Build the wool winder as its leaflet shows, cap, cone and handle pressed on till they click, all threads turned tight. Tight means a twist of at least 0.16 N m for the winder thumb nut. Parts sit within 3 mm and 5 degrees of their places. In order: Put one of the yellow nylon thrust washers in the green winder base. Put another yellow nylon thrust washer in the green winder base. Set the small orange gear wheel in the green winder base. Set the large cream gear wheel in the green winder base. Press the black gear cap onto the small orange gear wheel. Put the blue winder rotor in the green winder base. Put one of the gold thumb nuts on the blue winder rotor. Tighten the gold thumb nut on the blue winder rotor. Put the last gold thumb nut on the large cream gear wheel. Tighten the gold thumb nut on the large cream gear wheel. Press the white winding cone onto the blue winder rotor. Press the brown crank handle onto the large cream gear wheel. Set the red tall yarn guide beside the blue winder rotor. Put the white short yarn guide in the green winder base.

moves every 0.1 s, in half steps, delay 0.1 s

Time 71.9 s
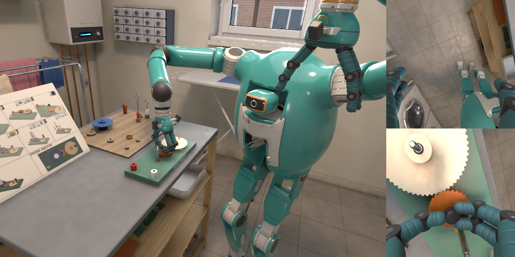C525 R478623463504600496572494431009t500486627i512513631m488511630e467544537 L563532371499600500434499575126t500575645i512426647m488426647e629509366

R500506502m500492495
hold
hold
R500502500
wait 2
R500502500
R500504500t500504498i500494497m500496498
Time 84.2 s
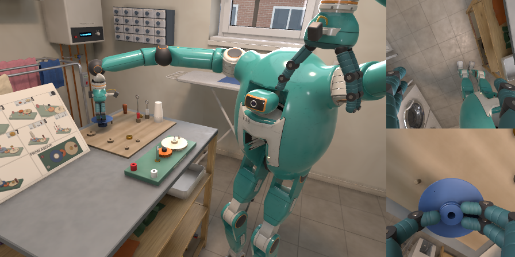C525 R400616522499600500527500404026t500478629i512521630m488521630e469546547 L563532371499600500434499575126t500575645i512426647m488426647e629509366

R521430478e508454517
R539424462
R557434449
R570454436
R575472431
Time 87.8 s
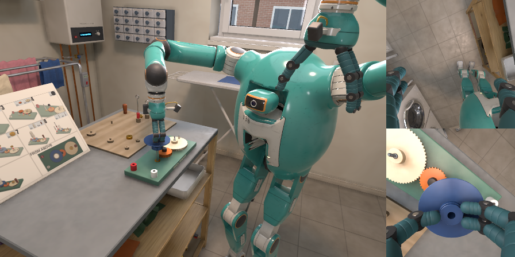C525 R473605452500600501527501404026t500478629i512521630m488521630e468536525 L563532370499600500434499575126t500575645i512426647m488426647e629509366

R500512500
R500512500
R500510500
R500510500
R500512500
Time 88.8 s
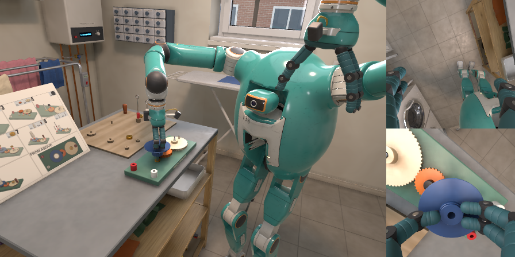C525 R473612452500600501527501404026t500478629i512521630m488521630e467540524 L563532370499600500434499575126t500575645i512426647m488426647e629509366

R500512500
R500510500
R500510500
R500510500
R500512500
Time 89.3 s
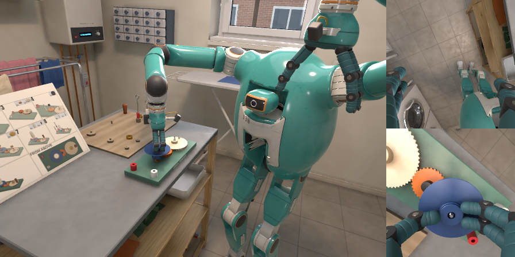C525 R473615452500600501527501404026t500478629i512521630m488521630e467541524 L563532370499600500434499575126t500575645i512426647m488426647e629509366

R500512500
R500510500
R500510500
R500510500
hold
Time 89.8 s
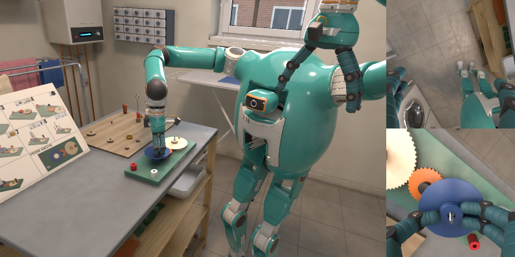C525 R473618452500600501527501404026t500478629i512521630m488521630e467543524 L563532370499600500434499575126t500575645i512426647m488426647e629509366

hold
R500502500m500493498
R500504500t500503499i500497499m500497499
Rt500499500i500501500m500501500
Rt500498500i500502500m500502500
Rt500497500i500503500m500504500
Rt500495500i500505500m500505500
Rt500493501i500507500m500506500
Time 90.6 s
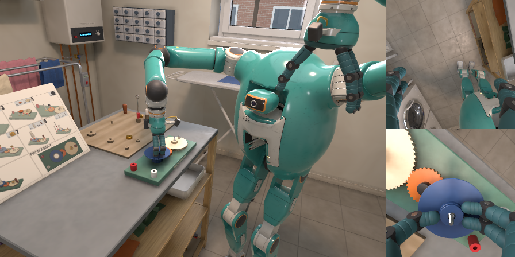C525 R473619452500600501527501404029t500477629i512523630m488523630e467543524 L563532370499600500434499575126t500575645i512426647m488426647e629509366

hold
hold
hold
R500490500
R500478500
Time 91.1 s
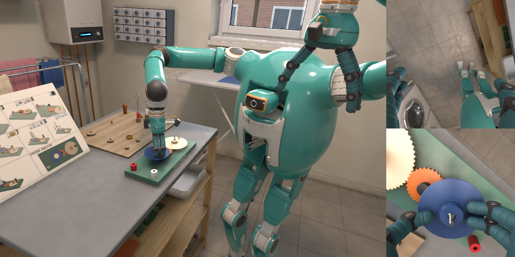C525 R473618452500600501527501404043t500470630i512529630m488529631e467543524 L563532370499600500434499575126t500575645i512426647m488426647e629509366

R500464500
R500456502t500502500i500498500m500499500
R490450513502504500500
R476452529502506500500t500501500
R459466551500510500500
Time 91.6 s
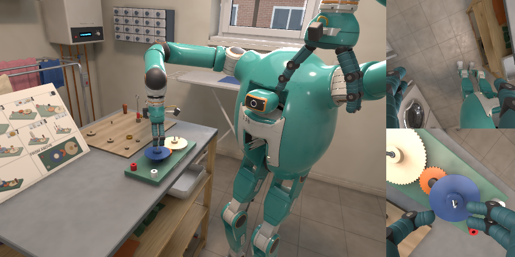C525 R472607454500600502525502403040t500471630i512528630m488528631e467539526 L563532370499600500434499575126t500575645i512426647m488426647e629509366

R445482570498514500500
R440494577500516500500e509484574
R438498579500516500500e511484572
R438500579500516500500e514488566
R440502579500516500500
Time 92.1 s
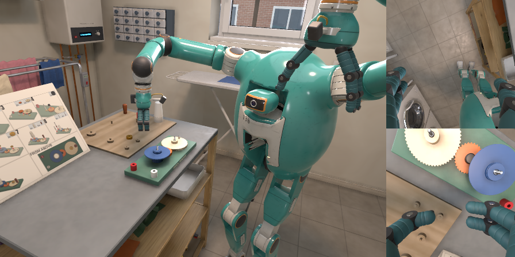C525 R457604474500600501512501401040t500471630i512528630m488528631e469534543 L563532370499600500434499575126t500575645i512426647m488426647e629509366

R438498577498516502500
R440510579500516500500
R440522577500516500500
R445536570500516500500
R459552551500512500500
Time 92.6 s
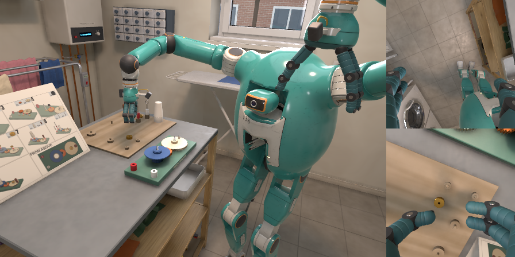C525 R441607495500600500497500400040t500471630i512528630m488528631e474533559 L563532370499600500434499575126t500575645i512426647m488426647e629509366

R474560533500506502500
R488550515
R496530503
R500514502500502500500
R500504500
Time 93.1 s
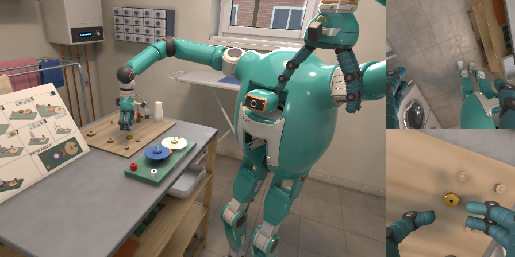C525 R436619501500600500493500400040t500471630i512528630m488528631e474537561 L563532370499600500434499575126t500575645i512426647m488426647e629509366

hold
hold
R500512500
R500524500
R500542500t500502499i500498499m500498499e495512491
R500554498t500502500i500499500m500498500e494516487
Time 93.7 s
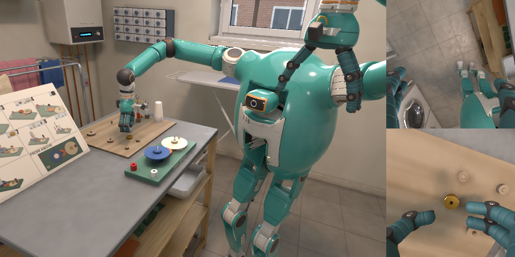C525 R436621501500600500492500400040t500471630i512528630m488528631e474539560 L563532370499600500434499575126t500575645i512426647m488426647e629509366

R500546498t500502500i500499500
R500530500t500503499i500497500m500497500
R502516500t500499500i500500501m500500501
Rt500499500
Rm500501500
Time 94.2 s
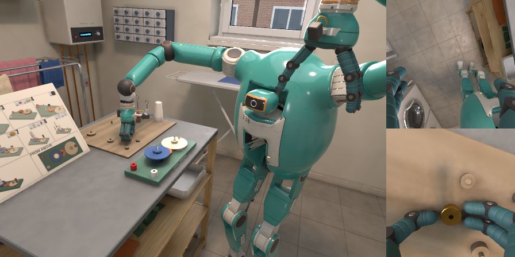C525 R436631501500600500492500400035t500474629i512525630m488525630e473542558 L563532370499600500434499575126t500575645i512426647m488426647e629509366

Rt500504501i500496500m500495500
Rt500511501i500489500m500489500
Rt500502499i500498499m500498499
Rt500500499i500498500m500498500
Rt500497499i500499499m500499499
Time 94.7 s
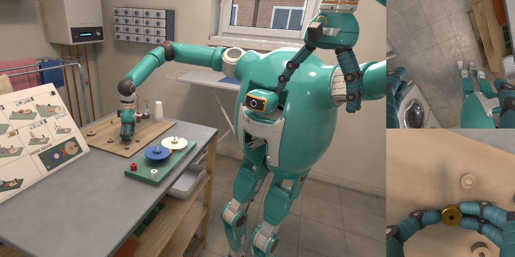C525 R436631501500600500492500400025t500478629i512520631m488520631e473542558 L563532370499600500434499575126t500575645i512426647m488426647e629509366

Rt500500499i500496499m500496499
Rt500502500i500497500m500497500
Rt500505500i500496500m500496500
Rt500505501
Rt500501500i500499500m500499500
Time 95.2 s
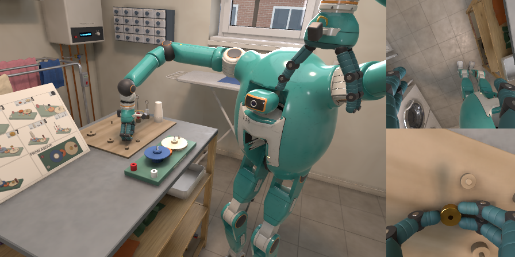C525 R436631501500600500492500400021t500479630i512517631m488517631e473542558 L563532370499600500434499575126t500575645i512426647m488426647e629509366

Rt500502499i500499499m500498499
Rt500503498i500497499m500496498
Ri500497498
Rt500505498i500496498m500495498
hold
Ri500496499
hold
R500498500
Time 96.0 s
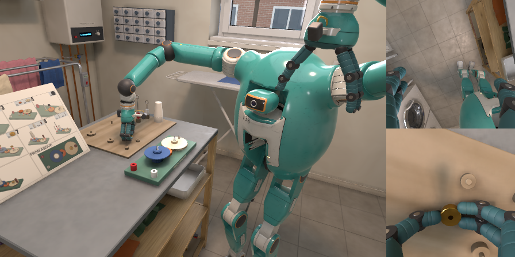C525 R436631501500600500492500400021t500480629i512517630m488517631e473542558 L563532370499600500434499575126t500575645i512426647m488426647e629509366

R500492500
R500482500
R500468500
R502452496500498500500
R510430487500490500500
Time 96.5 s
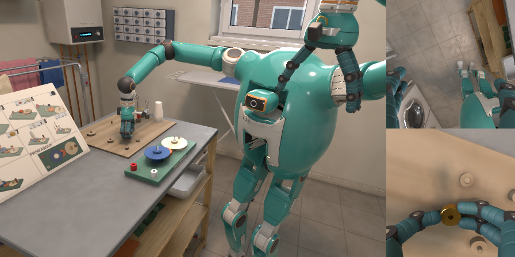C525 R436628501500600500492500400020t500480629i512517631m488517631e473541559 L563532370499600500434499575126t500575645i512426647m488426647e629509366

R517416478502482500500
R526422465502474500500
R536440454500468500500
R541462449500464498500
R541478449500462498500e490492471
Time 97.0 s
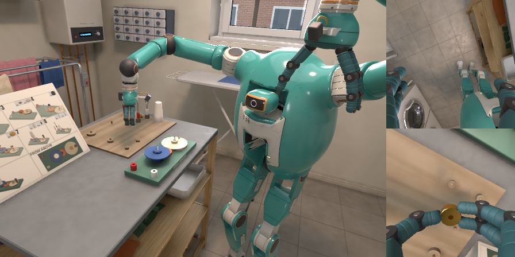C525 R442609493499600500511500401020t500480629i512517631m488517631e474534559 L563532370499600500434499575126t500575645i512426647m488426647e629509366

R541488447500462500500
R541496449500462500500
R541498449500464500500
R541500449500464500500
R539502448500462500500
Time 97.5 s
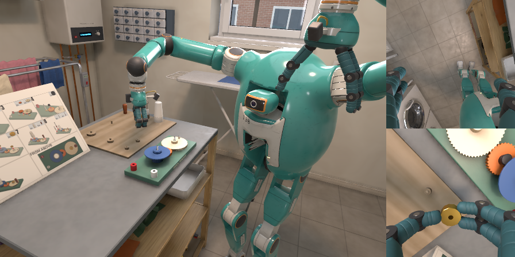C525 R453605479500600500545500411020t500480629i512517631m488517631e471534550 L563532370499600500434499575126t500575645i512426647m488426647e629509366

R539500448500462500500
R541500449500464500500
R541500447500462500500e494502451
R539500448500464498500
R539498448500464500500
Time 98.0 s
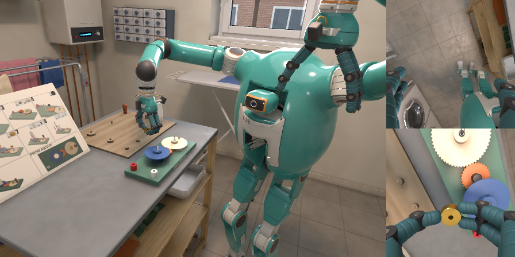C525 R463606465500600501574501432020t500480629i512517631m488517631e468537538 L563532370499600500434500575126t500575645i512426647m488426647e629509366

R538502454500466500500
R533500458500470500500
R524500469500478500500
R514500482498486500500
R507498493
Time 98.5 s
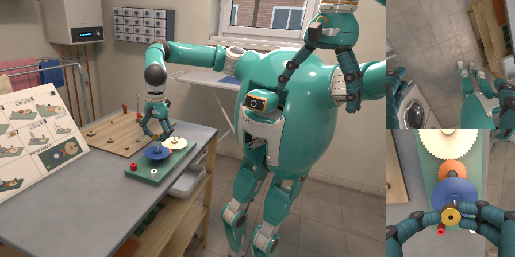C525 R472606453500600501590501456020t500480629i512517631m488517631e468538526 L563532370499600500434499575126t500575645i512426647m488426647e629509366

R502500498500498500500
hold
hold
hold
R500504500
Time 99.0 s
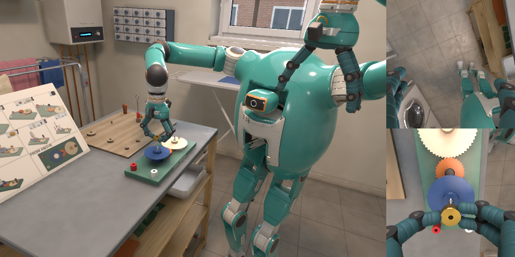C525 R473606452500600500591500459020t500480629i512517631m488517631e468538526 L563532370499600500434499575126t500575645i512426647m488426647e629508366

R500508500500500498500
R502512500
R500512500
R500512500498500500500
R500510500
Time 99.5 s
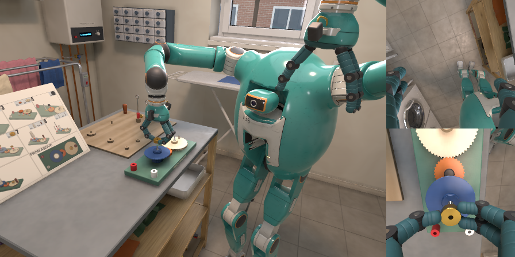C525 R473608452501600500591500459020t500480629i512517631m488517631e467540525 L563532370499600500434499575126t500575645i512426647m488426647e629509366

R500510500500500498500
R500512498500500498500
R500512500
R500510500
R500510500
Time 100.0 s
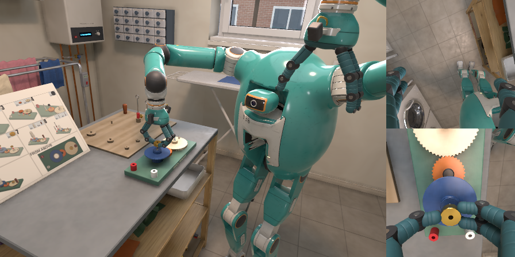C525 R473611452502600500591498459020t500480629i512517631m488517631e467541525 L563532370499600500434499575126t500575645i512426647m488426647e629509366

R500512500
R500512500
R500510500
R500510500
R500508500
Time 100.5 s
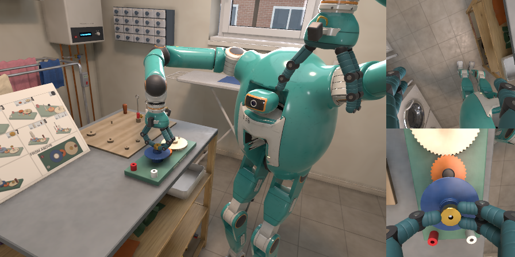C525 R473614452502600500591498459020t500480629i512517631m488517631e467543525 L563532370499600500434499575126t500575645i512426647m488426647e629509366

hold
hold
R500502500500542500500t500505498i500496498
R502502502500584498500t500506498i500495498m500495498
R502502502502598498500
R502502502502602498500t500506497m500494498
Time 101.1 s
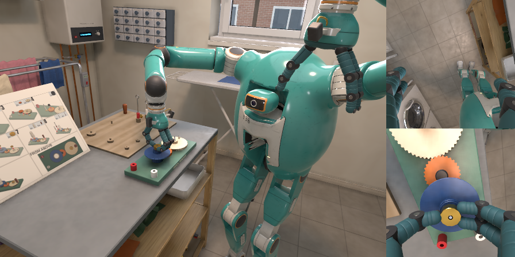C525 R473615452502600499575498434020t500480629i512516630m488517631e467544526 L563532370499600500434499575126t500575645i512426647m488426647e629509366

R502502502502602498500e500494498
R504502502502600498500
R504502502502600498500
R504502502502600498500
R506502503502600498500
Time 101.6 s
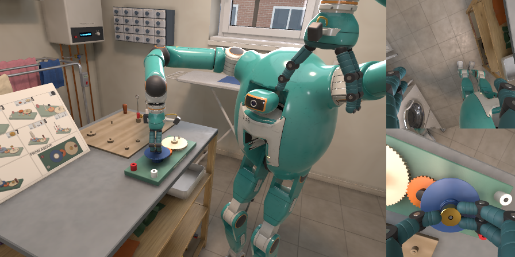C525 R473615452502600499490499401020t500480629i512516631m488517631e467543526 L563532370499600500434499575126t500575645i512426647m488426647e629509366

R506502501502600498500e499496496
R506502501502602498500
R506502501502602498500
R506502501502602496500
R506502499502600496500
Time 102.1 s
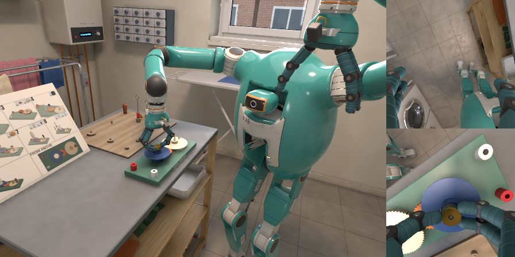C525 R473615452501600499413500450020t500480629i512517631m488518631e467543526 L563532370499600500434499575126t500575645i512426647m488426647e629509366

R506502499502600496500e501496494
R506502499502602498500
R506502499502602498500
R506502497502600498500
R506502497500600496500
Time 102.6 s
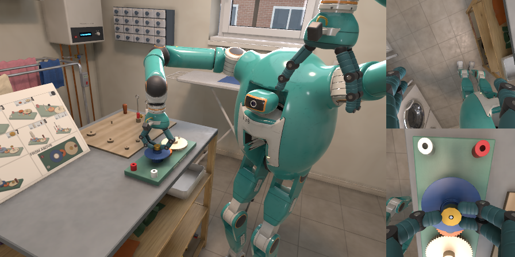C525 R473615452501600499409501542020t500480629i512517631m488518631e467543525 L563532370499600500434499575126t500575645i512426647m488426647e629509366

R506502497500596498500t500504498i500495498m500495498e500496498
R504502497500566498500t500501499i500498499m500498499
R506502497500530498500t500499500i500501500m500501500
R506502497500510498500t500498500i500502500m500502500
Rt500496500i500503500m500503500
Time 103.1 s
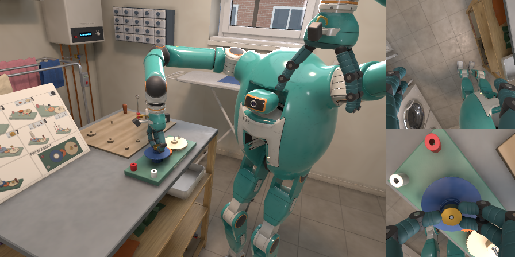C525 R473615452501600500456501590022t500480629i512519631m488518631e467543525 L563532371499600500434499575126t500575645i512426647m488426647e629509366

R502500498t500495500i500503500m500504500
Ri500505500m500505500
Ri500505500
Ri500503500
R500500500500494500500i500500499
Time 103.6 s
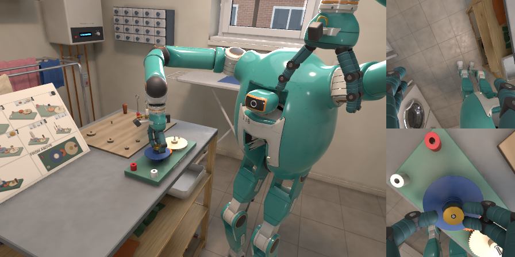C525 R474615451502600500456501590033t500475629i512525631m488524631e467543524 L563532370499600500434499575126t500575645i512426647m488426647e629509366

R500500500498456502500t500500501i500499500
R502500502498414502500i500499500
R502500502498394502500
R500500502498392502500e500496500
R500500502500392502500
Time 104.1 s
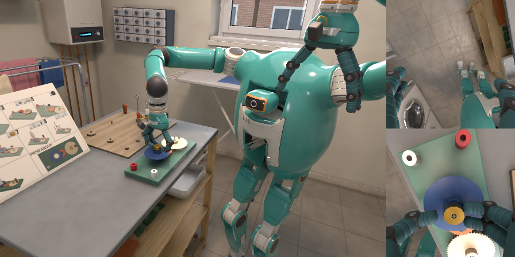C525 R474615451502600499417502555034t500474630i512525631m488525631e467544525 L563532371499600500434499575126t500575645i512426647m488426647e629509366

R500500502500394502500
R500500502498394500500
R498500502498392500500
R498500502498390502500e502496500
R500500502498390502500
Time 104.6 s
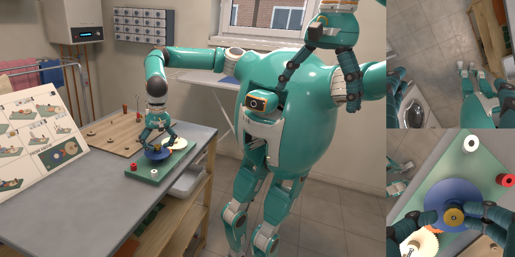C525 R474615452502600499409501459033t500474630i512525631m488525631e467544525 L563532370499600500434499575126t500575645i512426647m488426647e629509366

R500500500498392502500
R498504502500392500500
R496500500500390502500e498498498
R498498500498392502500
R500500500498392502500
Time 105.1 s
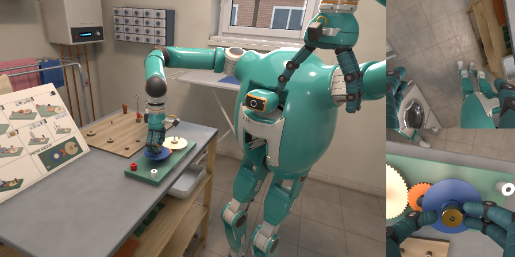C525 R474615452502600500488500401033t500474630i512525631m488525631e467544525 L563532370499600500434499575126t500575645i512426647m488426647e629509366

R498498500498390502500
R498500500500392500500e500498498
R498500500500392500500
R498500498498390502500
R500500498498392502500
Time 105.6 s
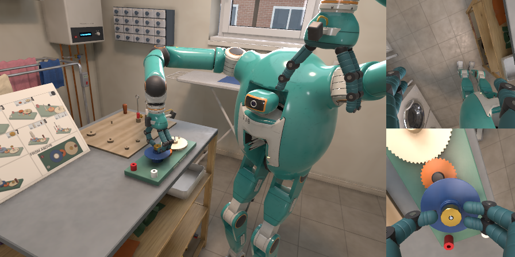C525 R473615452502600500578498438033t500474630i512525631m488525631e467544525 L563532370499600500434499575126t500575645i512426647m488426647e629509366

R500500498498392502500e500496496
R500500498498392502500
R500500498498392502500
R500502498500392502500
R500500498500390502500
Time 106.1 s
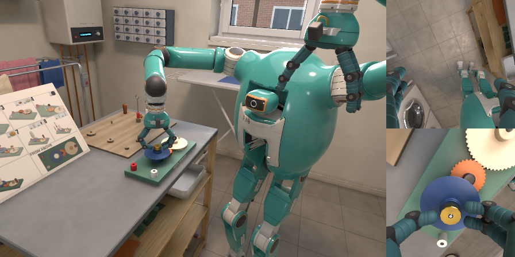C525 R473615452502600499594499534033t500474630i512525631m488525631e467544525 L563532370499600500434499575126t500575645i512426647m488426647e629509366

R502500498498390500500t500504500i500496500m500495500e500496498
R502500500498392500500t500511500i500488500m500488500
R502498500498400502500t500502499i500498499m500498499
R502500500498436502500t500500499i500499500m500497500
R500500498500478500500t500498499i500498499m500498499
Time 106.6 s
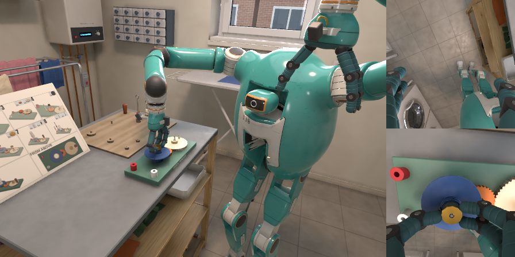C525 R474615451502600499522500598022t500480630i512520631m488518631e467544525 L563532371499600500434499575126t500575645i512426647m488426647e629509366

Rt500501499i500495499m500495499
R500500500500500500500t500504498i500493498m500494498
Rt500505497i500493497m500494497
R500500498500508500500t500505498i500493497m500494497
R498500498500546500500
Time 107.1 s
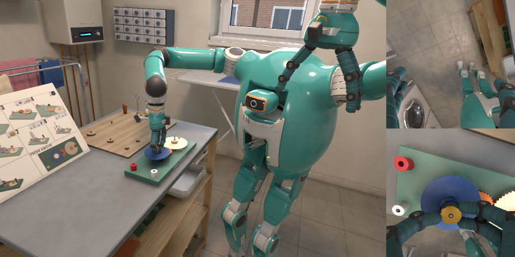C525 R474615452502600500512500599021t500480628i512518631m488516630e467544525 L563532371499600500434499575126t500575645i512426647m488426647e629509366

R498500498500586500500m500494498e500496498
R498500498502604498500
R498500498502608498500
R498500500502608498500
R498500502502608500500e500494502
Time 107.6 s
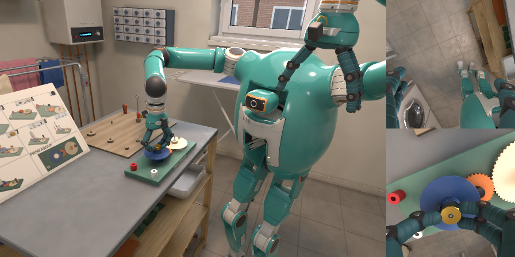C525 R474615451502600500575499566020t500480628i512518631m488516631e467544525 L563532370499600500434499575126t500575645i512426647m488426647e629509366

R500500502502608500500
R500500502502608498500
R500500504500608498500
R501500504502608498500e501496504
R501500504502608498500
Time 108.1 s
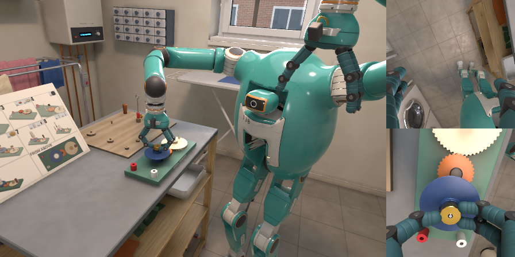C525 R473615451502600499596498472020t500480629i512517631m488516631e467544525 L563532370499600500434499575126t500575645i512426647m488426647e629509366

R503500504502606498500
R503500504502608498500
R505500505502608498500e500496500
R507500505502608498500
R508500503502606498500
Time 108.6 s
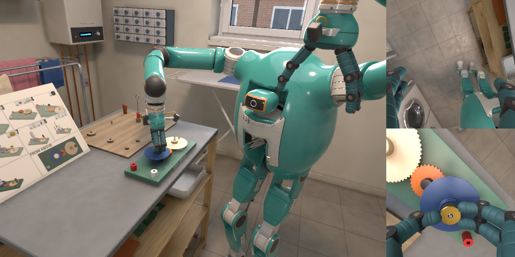C525 R473615452502600499526499403020t500480629i512517631m488516631e467544525 L563532370499600500434499575126t500575645i512426647m488426647e629509366

R508500503502608498500
R510500501502606498500e500496498
R510500501502606498500e500494498
R510500499502606498500e500496498
R510500499502608498500e498500498
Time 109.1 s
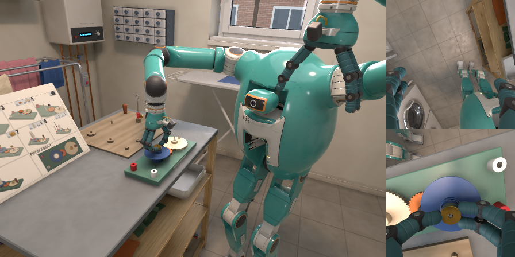C525 R473615452501600500433501426020t500480629i512518631m488516631e467543525 L563532371499600500434499576126t500575645i512426647m488426647e629508366

R508502497500608498500e498500498
R509502495500608498500e500500496
R509500495500606498500e500500496
R507500495502606498500e500500496
R505500495502606498500
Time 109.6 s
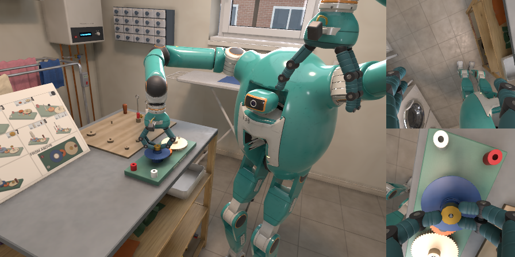C525 R473615452501600499402501519020t500480629i512518631m488517631e467543525 L563532371499600500434499575126t500575645i512426647m488426647e629509366

R505500493500608498500
R503500494500602498500t500503498i500495498m500495497
R503500494500568498500t500501499i500498499m500498499
R503500494500532500500t500499500i500501500m500501500e500494496
Rt500498500i500502500m500502500
